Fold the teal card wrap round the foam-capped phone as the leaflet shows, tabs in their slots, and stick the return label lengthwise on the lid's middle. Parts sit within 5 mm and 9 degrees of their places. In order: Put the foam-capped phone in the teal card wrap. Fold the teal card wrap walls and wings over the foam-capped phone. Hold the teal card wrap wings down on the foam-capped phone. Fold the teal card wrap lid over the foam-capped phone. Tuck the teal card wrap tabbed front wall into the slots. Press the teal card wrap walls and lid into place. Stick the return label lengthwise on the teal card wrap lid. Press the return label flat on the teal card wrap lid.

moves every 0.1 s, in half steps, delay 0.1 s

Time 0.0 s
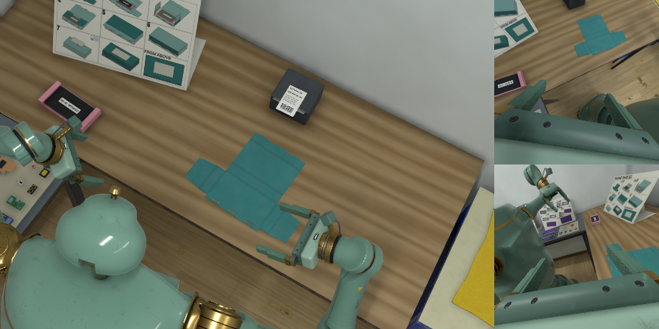C564 R532862391414531542547512588110e563904328 L429863431550583525539505408110e338850432

hold
B502500499
B506501495
R500500500 L500500500 B511503491
B516504487
B520505484
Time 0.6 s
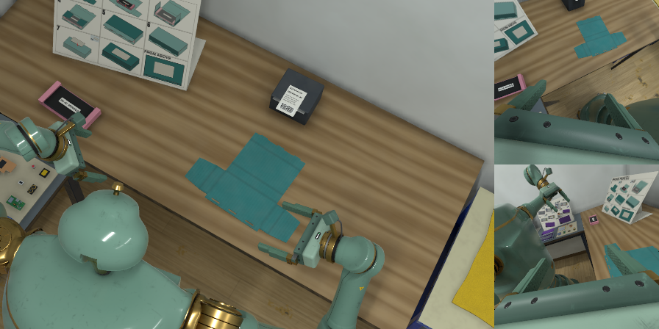C564 R533862392415531543549512587110e563904329 L431863434551583524537505407110e340850436

B523505481
B526506479
B527506478
B526506479
B524505481
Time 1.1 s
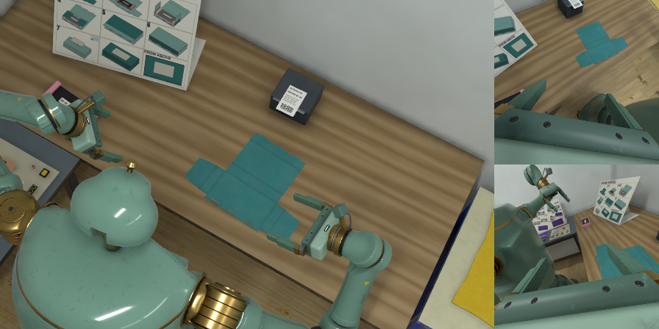C564 R540862398419531550555512583110e565904332 L441863448552583520530504405110e349850456

B520504484
B516504487
B511503491
hold
hold
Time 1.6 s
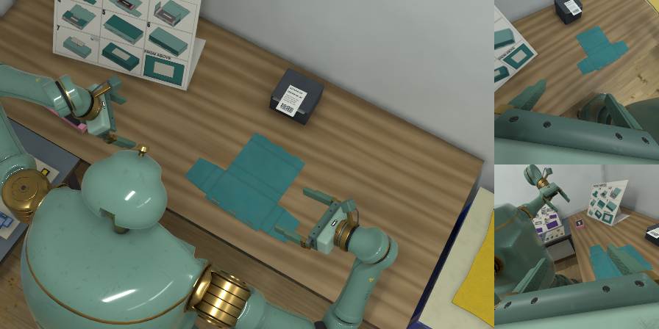C564 R544862402421531553559512580110e566904335 L448864457553583518525504403110e358850470

hold
hold
hold
hold
L502498499499498498500
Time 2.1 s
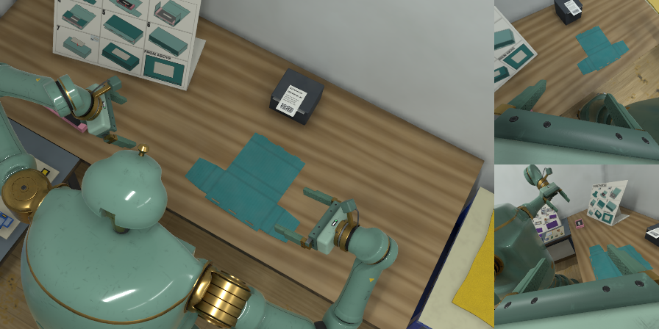C564 R544862402421531553559512580110e566904335 L448863456553583518525504403110e358850470

L507496506498496494500
L512494512498494490500
L517490519498492486500
L521488524496490480500
L524484531496486476500
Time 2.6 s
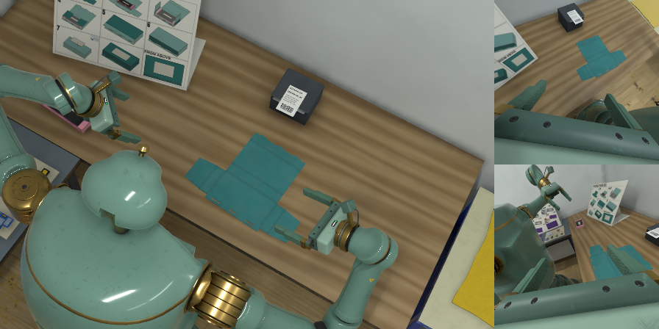C564 R544862402421531553559512580110e566904335 L451862459559578519531500405110e358851470

L526480541496484471500
L528478549497482468500
L524474557498480466500e479522487
L521468565501480462500
L516466574505480461500
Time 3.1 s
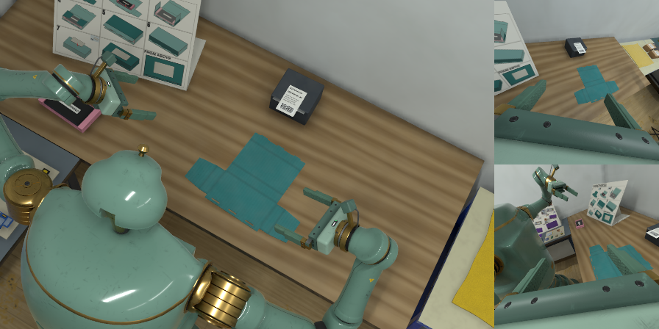C564 R544862402421531553559512580110e566904335 L458856473575560528544487411110e355858468

L509464581509478459500
L501462584515478459500
L492460588519480459500
L482460584526482463500
L473462579532484467500
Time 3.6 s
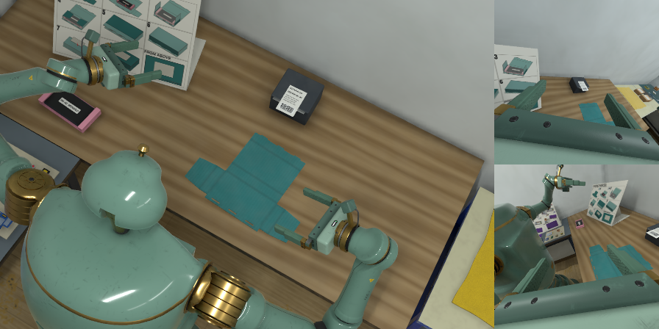C564 R544862402421531553559512580110e566904335 L458847495584526548553479418110e349865463

L468466568536486472500
L465472556541490478500
L466480543546496487500
L470492526548502495500
L469502520548506501500
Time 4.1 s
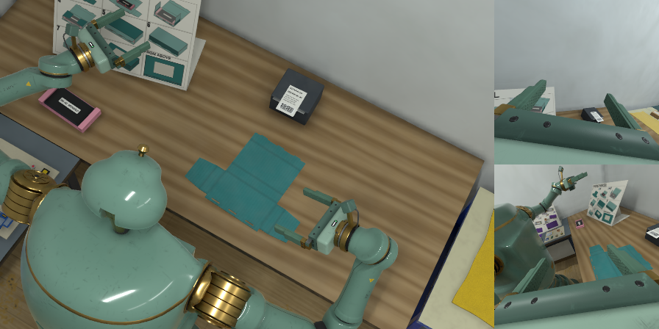C564 R544862402421531553559512580110e566904335 L449840510582491557557500418110e341868456

L466512517545510509500
L461526517543514519500
L463544509540518528500e479470476
L466566502534524538500e480470478
L467588494524528546500e487468486
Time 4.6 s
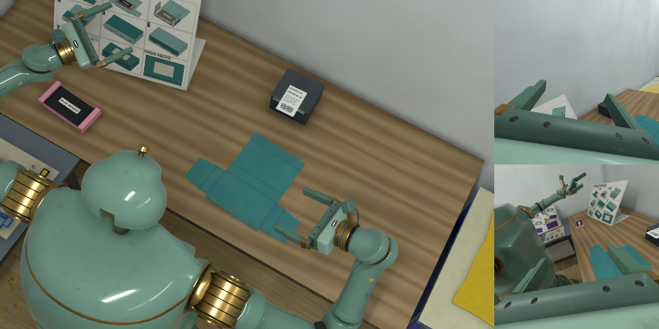C564 R544862402421531553559512580110e566904335 L440847514591486540542542419110e334864448

L463602490516530554500e491462493
L455612487510530559500e496460495
L445622484503530562500e500462500
Re502502504 L436618484494528563500e505464507
L425614482488524564500e507464510
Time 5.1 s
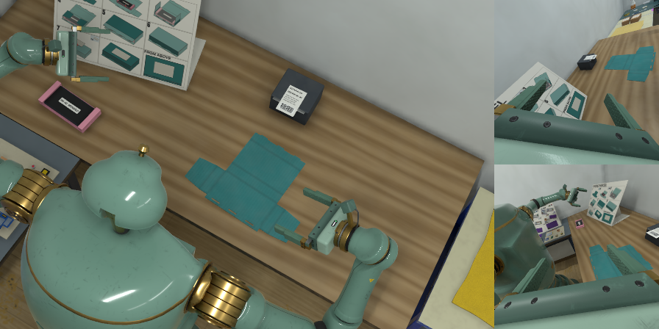C564 R544862402421531553559512580110e566904336 L428877511594532514492559419110e332856446

L420602482485522561500e511466515
L419586483483518557500e512470517
L420576486482514554500e514476518
L423562487482510549500e513478516
L429550487484508544500e514486518
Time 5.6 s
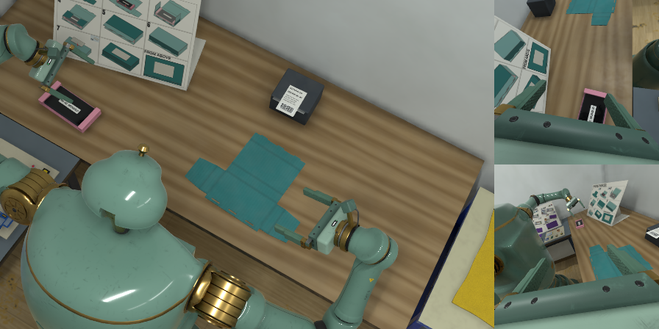C564 R544862402421531553559512580110e566904336 L407902507565575491453531417110e335849449

L439538489485506537500e513488516
L447528492486502532500e513490514
L458520494489500526500e512490512
L470512496493502520500e508492509
L479506496495502513500e508494508
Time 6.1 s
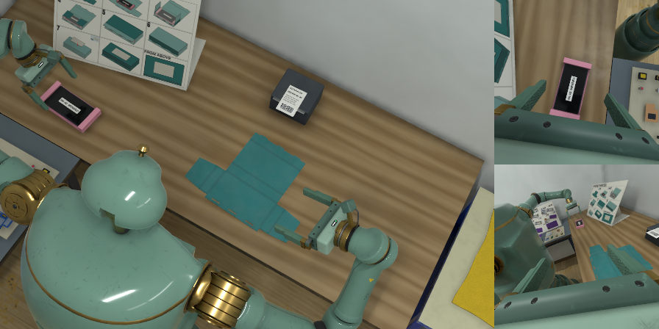C564 R544862402421531553559512580110e566904336 L393911505540589479445505417110e338846453

L488504497497500508500e504498505
hold
hold
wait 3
L497500499
L492498501500498500500
